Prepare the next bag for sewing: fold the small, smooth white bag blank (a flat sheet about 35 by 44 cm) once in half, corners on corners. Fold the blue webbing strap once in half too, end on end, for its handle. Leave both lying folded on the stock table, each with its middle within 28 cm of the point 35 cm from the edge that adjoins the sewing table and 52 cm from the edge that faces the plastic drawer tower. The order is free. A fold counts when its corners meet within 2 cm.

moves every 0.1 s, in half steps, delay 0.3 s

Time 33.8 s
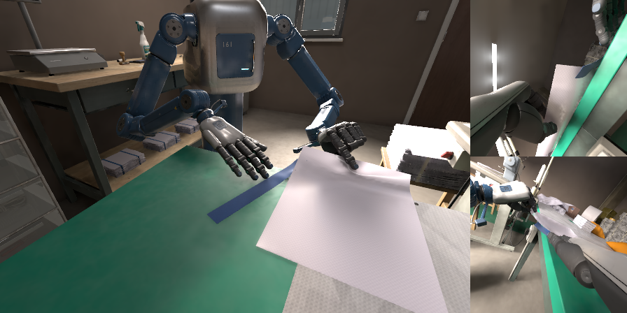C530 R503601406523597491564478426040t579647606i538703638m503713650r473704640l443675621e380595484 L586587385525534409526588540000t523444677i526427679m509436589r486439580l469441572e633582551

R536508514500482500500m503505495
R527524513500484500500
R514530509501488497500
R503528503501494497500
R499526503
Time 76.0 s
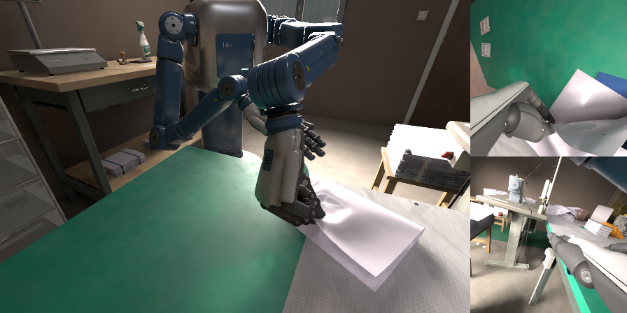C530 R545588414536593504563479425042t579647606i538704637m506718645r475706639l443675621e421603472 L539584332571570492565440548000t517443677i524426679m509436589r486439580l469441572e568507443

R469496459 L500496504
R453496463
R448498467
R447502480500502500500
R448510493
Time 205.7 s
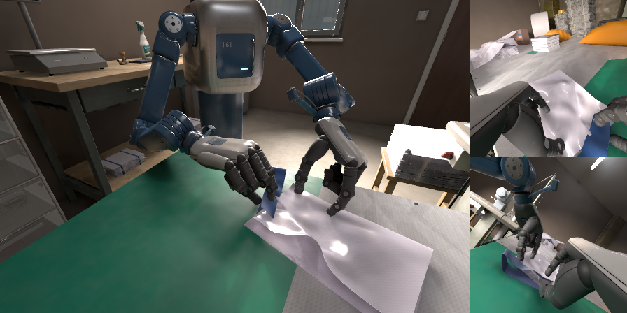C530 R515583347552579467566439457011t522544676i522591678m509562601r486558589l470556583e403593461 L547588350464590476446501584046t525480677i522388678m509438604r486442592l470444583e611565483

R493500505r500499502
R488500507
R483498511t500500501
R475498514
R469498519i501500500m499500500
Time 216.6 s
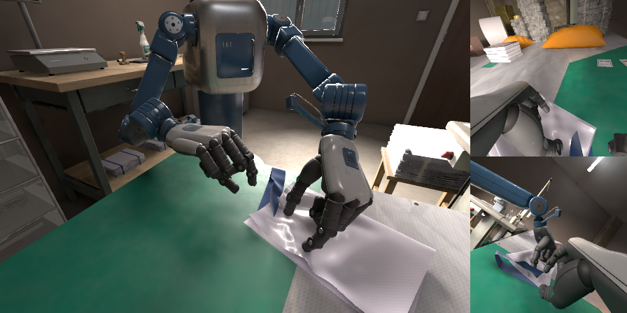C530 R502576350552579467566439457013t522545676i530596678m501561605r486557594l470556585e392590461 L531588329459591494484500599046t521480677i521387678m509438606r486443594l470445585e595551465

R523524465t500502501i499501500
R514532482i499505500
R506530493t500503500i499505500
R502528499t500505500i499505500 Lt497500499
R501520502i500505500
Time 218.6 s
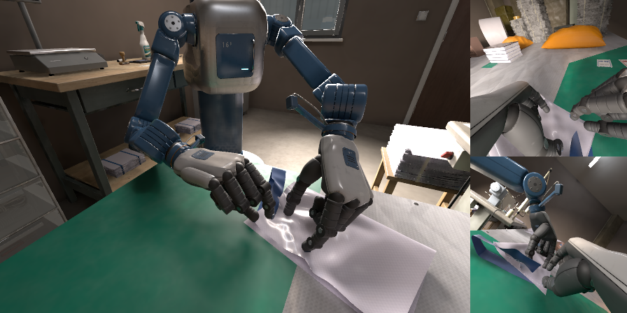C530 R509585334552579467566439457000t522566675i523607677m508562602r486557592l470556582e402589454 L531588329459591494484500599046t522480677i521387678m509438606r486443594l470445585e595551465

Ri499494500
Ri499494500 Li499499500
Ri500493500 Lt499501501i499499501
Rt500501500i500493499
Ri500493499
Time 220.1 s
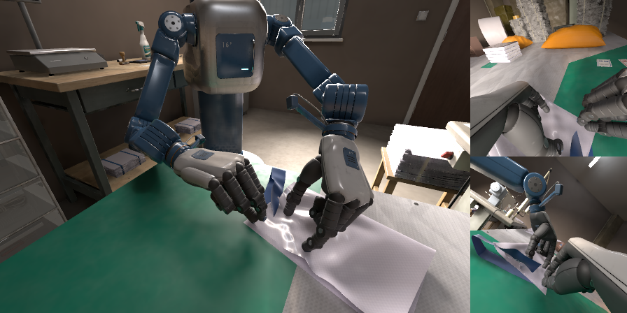C530 R509585334552579467566439457000t521564677i522584679m509562605r486557594l470556584e402589454 L531588328459591494485500599046t522480677i521387678m509438606r486443594l470445585e595551465

Ri501491499
Ri501490498 Lt499501501
Rt500501499i501494498
Rt501506498i502491497m500500499r500500499l501500499
Rt501511496i502488496m500499495r500500496l501501496
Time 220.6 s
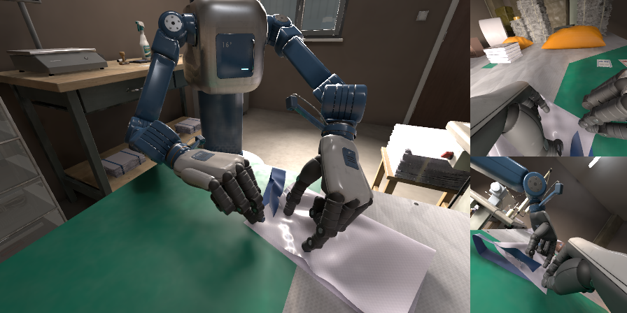C530 R509585334552579467566439457000t521562677i523579680m509562605r486557594l470556584e402589454 L531588328459591493484500599047t522481676i521387678m509438606r486443594l470445585e595552465

R500504500t501512497r500500496
Rm500500495r500500496l501501496
Rm500500495r500500496l501501497
R501504502t501512496r500501496l501501497
Rm500500496r500501496l500501497
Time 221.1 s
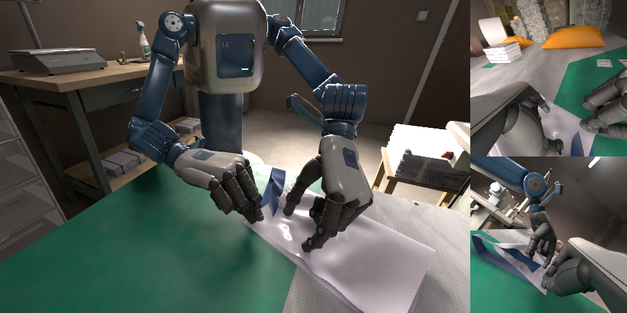C530 R509585334552579467566438457000t521560677i523575679m509561601r486557590l470556581e402589454 L531588329459591494485500599047t523481677i521387678m509438606r486443594l470445585e595551465

Rm500500496r500501496l500500497
Rm500500496r500501496l500501497
Rm500501496r500501496l500501497
Rm500501497r499501497
Rm500502498r499502498l500501498 Lt498501500
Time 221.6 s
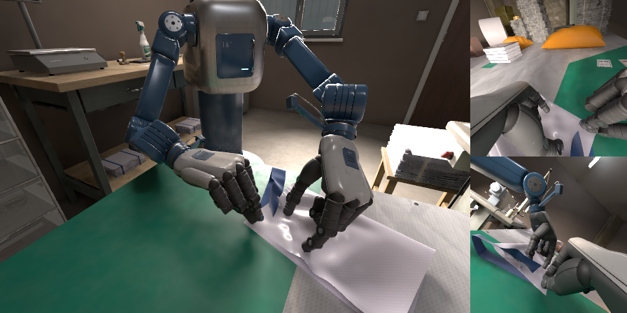C530 R509585334552579467566438457000t521560678i523575679m509561594r486558584l470558576e402589454 L531588329459591494485500599047t523480677i521387678m509438606r486443594l470445585e595551465

Rm500502498
Rr500502499
Rr500502499
hold
hold
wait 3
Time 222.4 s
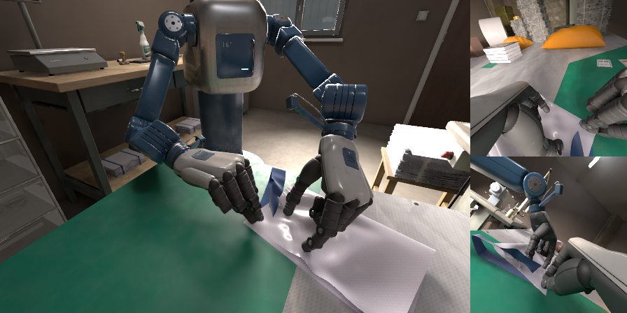C530 R509585334552579467566438457000t521560678i523575679m509564589r486561579l469560572e402589454 L531588328459591494485500599047t522481677i521387678m509438606r486443594l470445585e595552465

hold
Li499499500
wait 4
Lt498500499
hold
hold
Lt498500500
hold
L500514504
L500508504t498500501
L500498504t498500501i499500501
L501486504
L504470505
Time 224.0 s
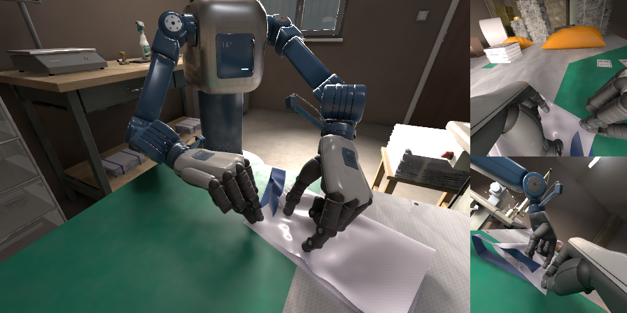C530 R509585334552579467566438457000t521560678i523575679m509564589r486561579l469560572e402589454 L531588329459591493484500599047t522481676i521386678m509438606r486443594l470445585e595552465

R501502502 L509454507
R501498502 L514448514t501500500i501501499
R499490503 L520450518
R497478503 L524456523501500502500
R492466507 L527460524
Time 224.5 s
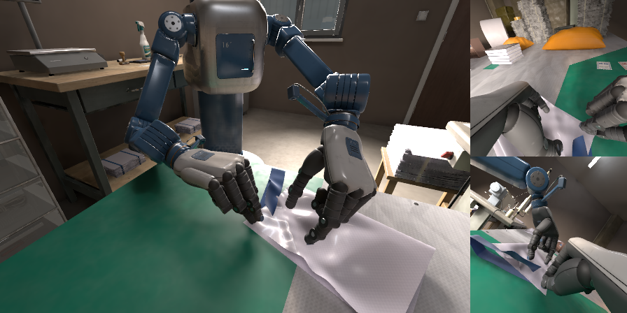C530 R509585334552579467566438457000t521560678i523575679m509564589r486561579l469560572e402589454 L532582329459591494484500599047t520481677i520386679m509438606r486443594l470445585e597550464

R488458513 L524472523
R481456523 L521480520
R474460532 L514490514
R470468538 L509492507
R472476537t500501499i500501500m500498506r500498505l501498505
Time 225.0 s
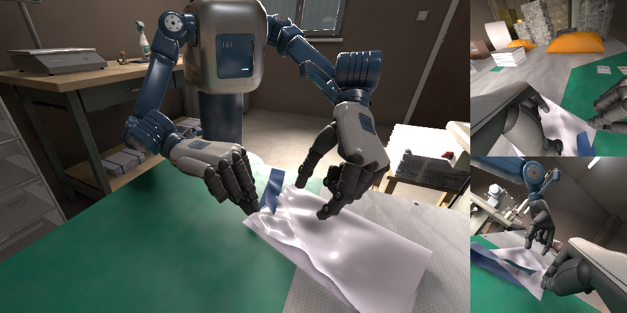C530 R507578335552579467566439457000t521558678i523574678m509564589r486561579l469560572e400588453 L538573335458591494484499599047t521481677i521387678m509438606r486443594l470445585e603548467

R480484531t500500498m500498510r500497509l501497508
R490494519m500498511r500497510l501497509
Rm500500509r500498507l501498506
R501498504r500499505l501499504
Rt500505499i500502500m500500503
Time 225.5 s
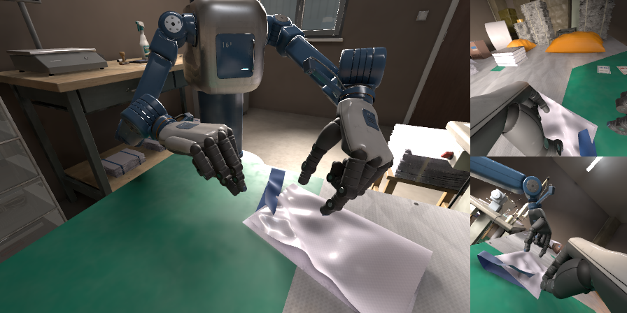C530 R500572343552579466566439457000t521555677i524573678m509562597r486559586l469557578e392587457 L540572336458591494484499599047t521481677i521387678m509438606r486443594l470445585e605548468

hold
R501498502
Rt500504499
Rt500503499i500503501
Rm500500501
hold
Rt500505498i500499499m500500499r500500499l500500499
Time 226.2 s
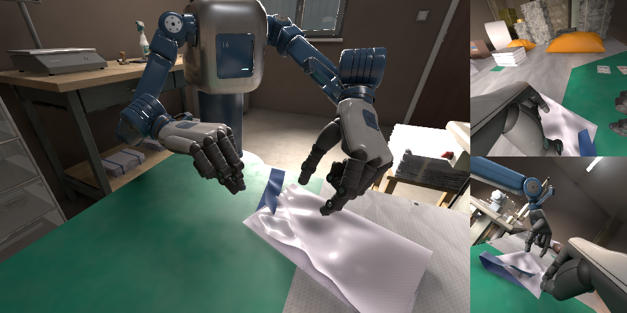C530 R500572344552579467566439457000t521555677i524572678m509561604r486557593l470555584e391587458 L539572336458591494484499599047t521481677i521387678m509438606r486443594l470445585e605548468

Rm500500497r500500498l500501498
Rr500501497
Rt500504499i500502500r500500499
hold
hold
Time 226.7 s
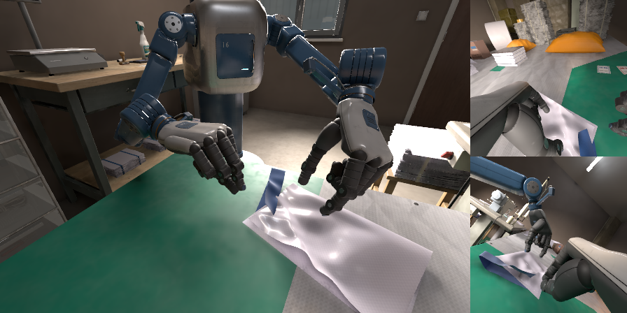C530 R500572344552579467566439457000t521555677i524572678m509561603r486557591l470556582e391587458 L539572336458591494484499599047t521481677i521387678m509438606r486443594l470445585e605548468

Rt500504498m500500501
Rt500504499l501500501
Ri500503500r500500501
Rt500505498i500502500m500500499r499500500l501500500
Rt500504498i500503500l500500499
hold
Rt500505499i500502500r500501499
Ri500502500m500501498r500501497l501500498 Lt500498500i500501500
Ri500502500m500501497r500501497l501500497 L492496507499506498500t500495500i500505500e500492496
Rt500504498i500503500 L482496516499514496500t500492500
Ri500504500m500500499l501500500 L472494522498522494500t500495500i500505500
Rm500500501r500500501l500500501 L465496527500528494500t500495499i500505500
Ri500503500m500499500r500501500l501500500 L460498529500530494500t500496500
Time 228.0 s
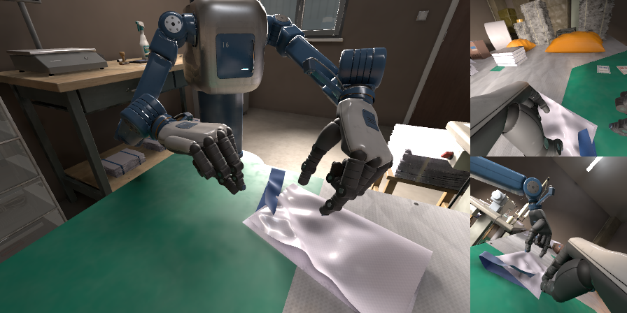C530 R500572344552579467566439457000t521555677i525571678m509562600r486558588l470556580e391587458 L539572336459591495485499599044t521479677i521389678m509438606r486443594l470445585e605548468

Rt500505499i500503500m500500499r500500499l500500499 L459504531500532494500t500493499i501507499m500500499r500500499l500500499
Ri500503500m500500498 L457512532500528496500t500501500i500501500m499500500r500501500l501500500
Ri500503500r500500498 L456520530500524496500t500497500i500503500m499500500
Rt500504498i500503500m500500499l501501499 L463526525499518498500t500502501i500499501m500500501
Rm500500499 L473526519499510498500
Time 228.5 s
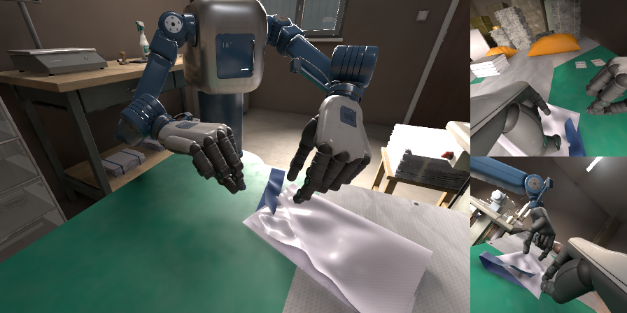C530 R500572344552579467566439457000t521554676i525571678m509562599r486558588l470556579e391587458 L530572343464593503509500600031t522470677i522397678m509438605r486443594l470444585e605547467

L485522512500506500500t500501500r500499500
L488518507501508502500i499500500
Ri500504500 L490518506501512502500
Ri500504500 L490518506500514500500
Ri500504500 L490520506500514500500
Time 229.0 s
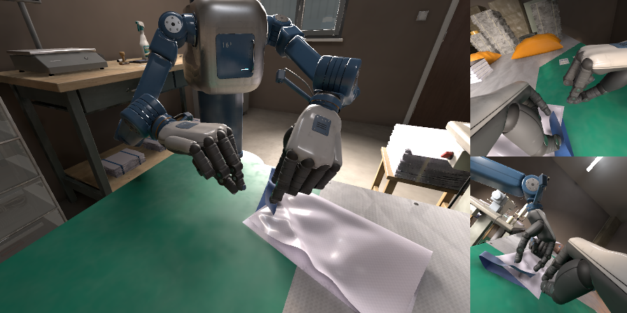C530 R500572344552579467566439457000t521554676i525571678m509562597r486558586l470557578e391587458 L522578348467594507522500597031t521470677i522397678m509438606r486443594l470445585e602550467

L490520506500514500500
Rt500504499 L492518507500510500500
L494512507498506501500
L498506505
L499500503
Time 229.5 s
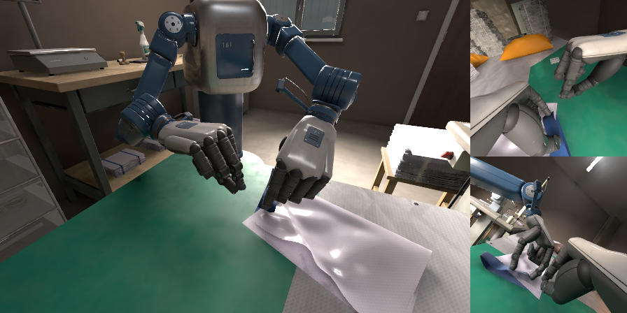C530 R500572344552579467566439457000t521554676i526571678m509562597r486558586l470557578e391587458 L519584349468594512534500594031t522470677i521397678m509438606r486443594l470444585e600551466

L501496502500500500500
hold
hold
L501498502
hold
Ri500504500
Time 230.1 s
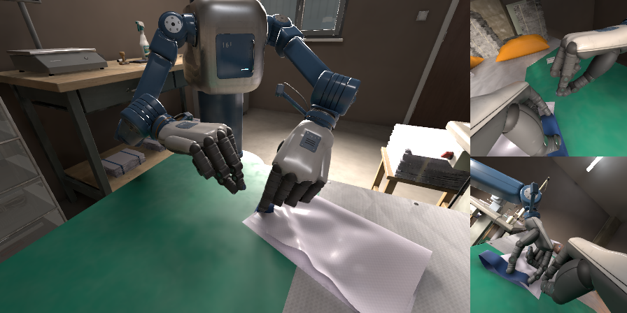C530 R500572344552579467566439457000t521554676i526571678m509562597r486558586l470557578e391587458 L518586350469594512537500593031t522470677i521397678m509438606r486443594l470444585e599552467

Ri500504500 L501500502
Ri500504500
Ri500504500 L501502502
Ri500505500
hold
Ri499505500
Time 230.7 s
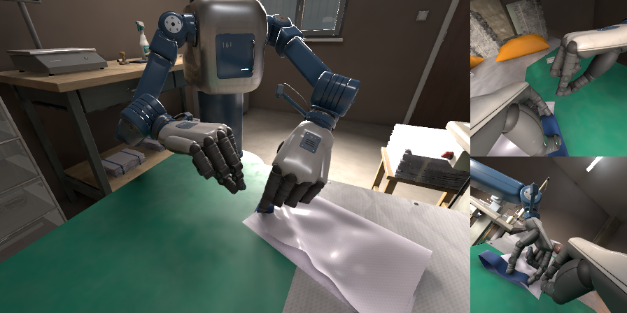C530 R500572344552579467566439457000t521554676i526571678m509562597r486558586l470557578e391587458 L518587350469594512537500593031t522470677i521397678m509438606r486443594l470444585e599552467

Ri499504500
hold
Ri500504500 Lt499501500
Rt500503498i500504500
Ri500504500
Rt500503499i500504500
Ri500505500
Ri500505500
Ri500505500
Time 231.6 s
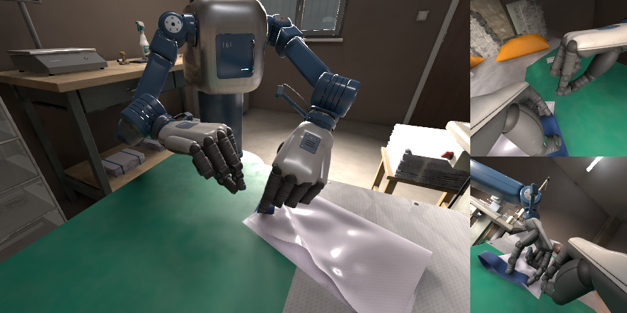C530 R500572344552579467566439457000t521554675i526571678m509562597r486558586l470557578e391587458 L518587350469594513537500593032t521470677i521397678m509438606r486443594l470444585e599552467

Ri500505500
Ri500505500
Ri499505500
Ri499504500
Ri500504500
Ri500504500 Lt500500499
Ri500505500
Ri500505500
Ri500504500
Ri500504500 Lt500500501
Ri499504500
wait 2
Ri500505500
Ri500505500
Ri500505500
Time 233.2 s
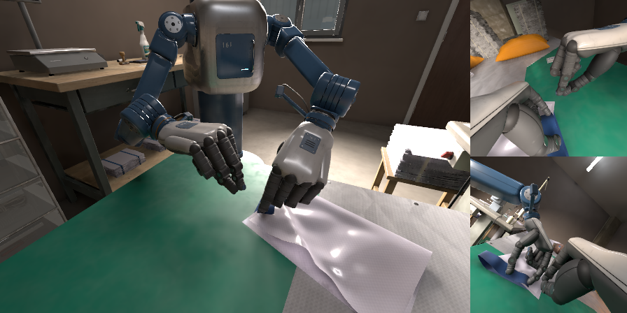C530 R500572344552579467566439457000t521554675i526571678m509562597r486558586l470557578e391587458 L518587350469594513537500593031t521470677i521397678m509438606r486443594l470444585e599552467

Ri500504500
Ri500504500
Ri500504500
Ri500505500
Ri500505500
Ri500504500
Ri499504500
Ri499504500
Ri500504500 Lt499499500
Ri500504500
Ri500505500
Ri500505500
Ri500504500
Ri500504500
Lt500501500
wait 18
Rt500504499
hold
hold
hold
Ri499504500
Rt500503499i499504500
Ri500505500
Ri500505500
Ri500505500
Ri500504500
Ri500504500 Lt500500499
Ri500504500
hold
hold
hold
Ri499504500 Lt500500501
Ri499504500
Ri500504500 L501492504
Ri500505500 L501486504
Ri500505500 L501476502
Ri500504500 L503472501
Ri500504500 L507462502
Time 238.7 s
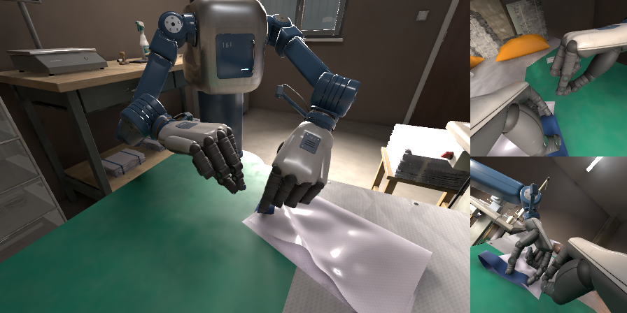C530 R500572344552579467566439457000t520554675i525571678m509562597r486558586l470557578e391587458 L518587350469594513537500593031t521470677i521397678m509438606r486443594l470444585e599552467

Ri500504500 L513458501e507474491
L523448499
L534446499
L548452501
L554460500
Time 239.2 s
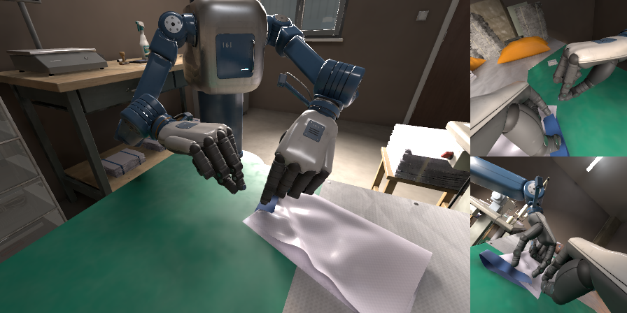C530 R500572344552579467566439457000t520554675i526571678m509562597r486558586l470557578e391587458 L519579350469594512537500593031t521470677i521397678m509438606r486443594l470444585e600549466

L552470501
L545480504
L527490504
L512494502
hold
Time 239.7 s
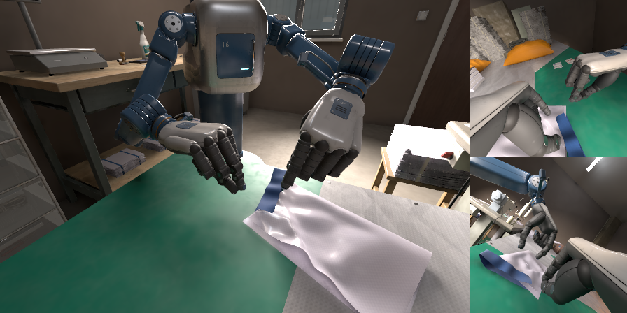C530 R500572344552579467566439457000t520554675i526571678m509562597r486558586l470557578e391587458 L530569349469594512537500593031t521470677i521397678m509438606r486443594l470444585e606543466

hold
L485504500500506500500t500498500i500503500
L471510498500510500500t500499500i500502500
L455520496500514500500t501491498i501510498m500500498r500500498l500500499
L453526495500514500500t500499500i500503500m500499500r499500500l499500500
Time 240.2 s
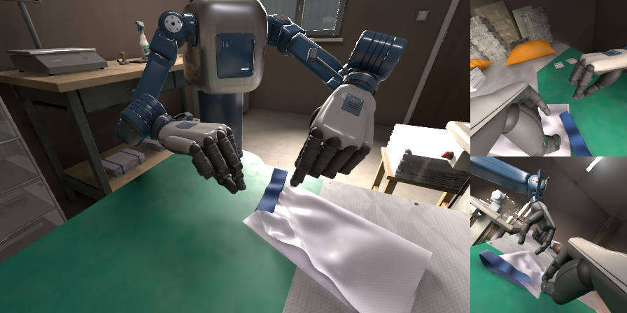C530 R500572344552579467566439457000t520554675i526571678m509562597r486558586l470557578e391587458 L534568349469594512537500593031t521470677i521397678m509438606r486443594l470444585e608542466

L453536495500512500500t500499500i500502500m500500501l500500501
L462542496500510500500t500489498i501512498m500500498r500500498l500500498
L473542498498506501500t500501500i499500500m500500501r501500500l501500500
L485536500t500498500i500502500m500500501
L494530502498500501500t500505501i499493501
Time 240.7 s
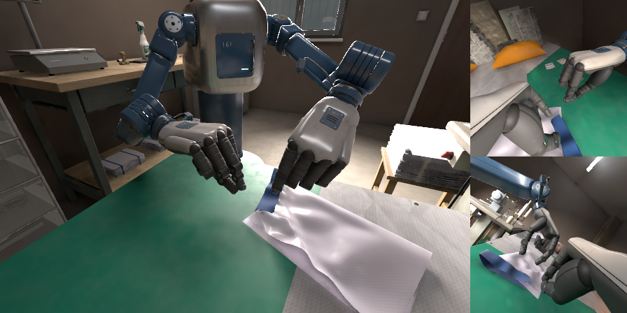C530 R500572344552579467566439457000t520554675i526571678m509562597r486558586l470557578e391587458 L524574348470594517547499588025t522466676i522401678m509438605r485443594l469444585e599543462

L501524502t500502501r499500501
L503520503
L501518504
L501514502
L501508502
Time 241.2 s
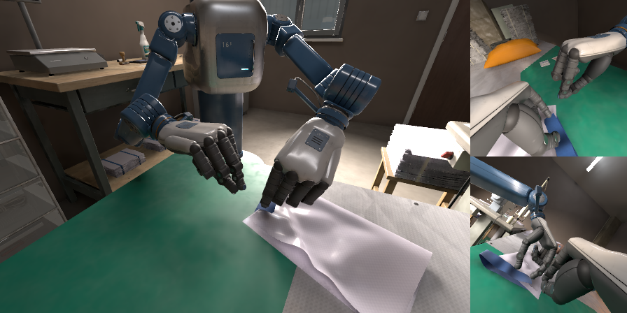C530 R500572344552579467566439457000t520554675i526571678m509562597r486558586l470557578e391587458 L520583347471594517550500587022t522464676i522403678m509438606r486443594l470445585e595547462

L501502502
hold
hold
Lt499500500
hold
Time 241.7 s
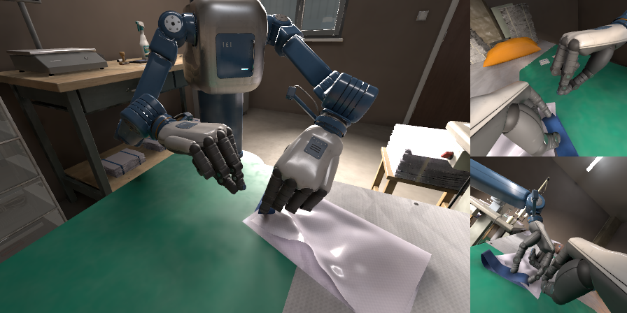C530 R500572344552579467566439457000t520554675i526571678m509562597r486558586l470557578e391587458 L520587347470594517550500587024t522465677i522402678m509438606r486443594l470444585e595548463

hold
L501502504
L501506504
L501508502
L501506502
L501508502
hold
Li499500500
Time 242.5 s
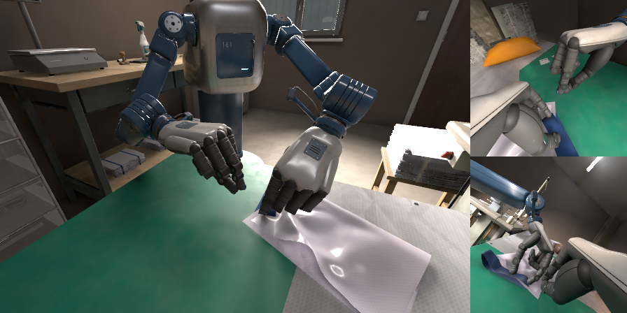C530 R500572344552579467566439457000t520554675i526571678m509562597r486558586l470557578e391587458 L520588347470594517550500587024t522465677i522402678m509438606r486443594l470444585e595549463

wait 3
L501494504t498499499
L501490504
L503478501i499499501
L503464503t500500501
L510448503t501500501i500501500
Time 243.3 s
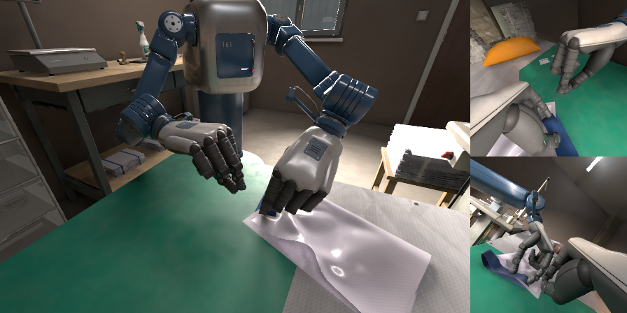C530 R500572344552579467566439457000t520554675i526571678m509562597r486558586l470557578e392587458 L520587347471594517550500587023t521465676i521402678m509438606r486443594l470444585e594549463

L517446504
L531446503t501500500
L539448502
L548454501
L548466502
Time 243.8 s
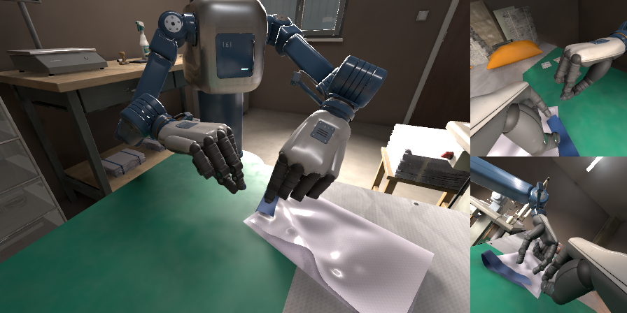C530 R500572344552579467566439457000t520554675i526571678m509562597r486558586l470557578e391587458 L522578347471594516549500587023t521465677i521402678m509438606r486443594l470444585e597546462

L536482503
hold
hold
hold
R496484506501502504500t500502499i500505500 L504482509497498497500t500501500i500499500
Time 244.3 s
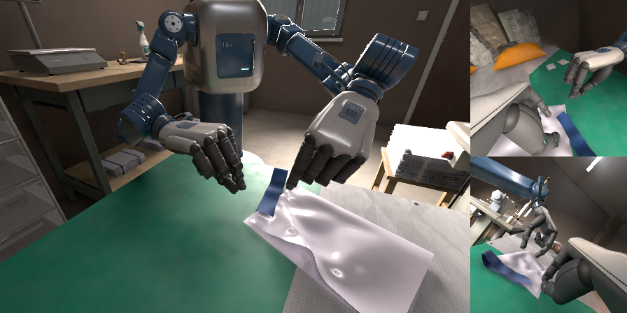C530 R500572344552579467566439457000t520554675i526571678m509562597r486558586l470557578e391587458 L532569347470594517549500587023t521465677i521402678m509438606r486443594l470444585e602541463

R491470510504504505500t499484504i497523505m500500502r500500502l501499501 L507466517491494495500t500505500i500495500
R483454517506506509500t499455505i496555504m500500506r500498504l501498504 L512450530486490493500t500508500i500492500
R479450523506508510500t501436500i497572498m500500508r500499507l500499506 L515448539483488490500t500510500i500490500e550500530
R477448528506508510500t501445494i499551495l500499505 L520450546483488490500t500511500i500490500
R478454532508506510500i500528493 L522454550484490491500t500511500i500490500
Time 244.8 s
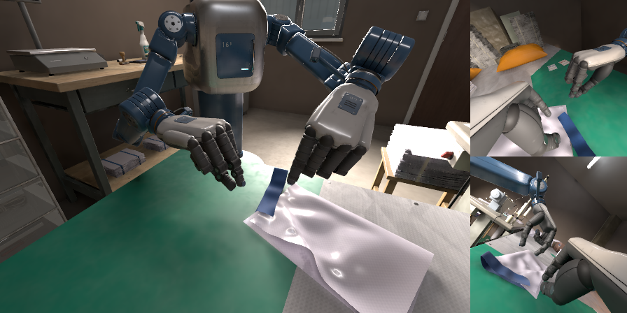C530 R499569345549581468567441455006t520545678i524583681m509562598r486558587l470557579e391586457 L533566349472595512547502588028t521468677i521399678m509438606r486443594l470444585e604541464

R477460535506504510500t501489497 L525462552486492493500t500511500i500489500
R477462535506504510500i500505498 L526466554488492492500t500511500i500489500
R480464536506504509500t501501500 L527470558489492494500t500511500i500489500
R480466536507506508500 L527472558489492494500t501511500i500489500
R480468538506504509500 L530478559491492495500t500511500i500489500
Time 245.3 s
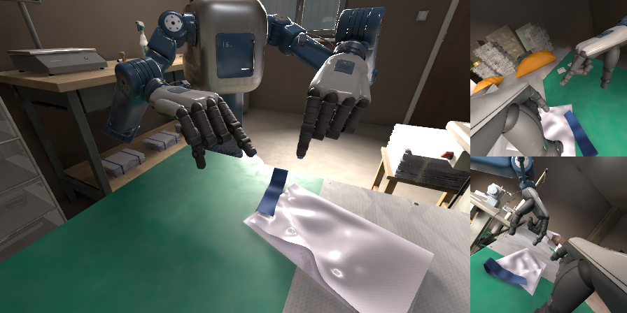C530 R492558352540586469568449447102t521481674i522647677m509562605r486557593l470555585e385581454 L539554360480598495539513591053t521485677i521382678m509438606r486443594l470444585e618542474

R479470540506504509500i500504498e488486492 L530480559493494494500t500511500i500490500
R479472539505504507500t500501501 L532482558493494494500t500511500i500490500
R481474540505504507500 L532482558493494492500t500511499i500491499
R481476540505502507500 L530486559493494494500t500510498i500491498
R483476539505502507500i499505498 L529486557493494494500t500507498i500493498
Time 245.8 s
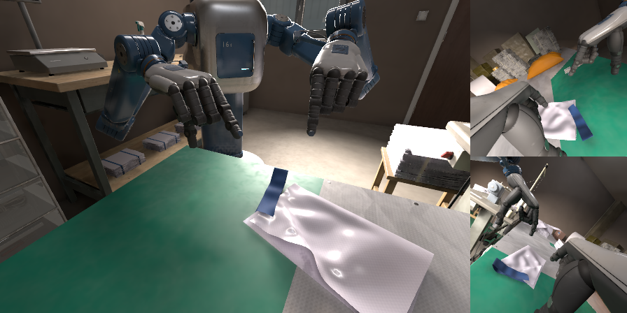C530 R486551362533590472569456442099t522483674i522644678m509562605r486557593l470555585e380577453 L546548374487598483533520592080t521503677i521364678m509438606r486443594l470444585e630544485

R485480532504502505500 L525490546496496495500
R489486521504502505500 L518492534497498497500
R495494510503500503500 L509496518
hold
hold
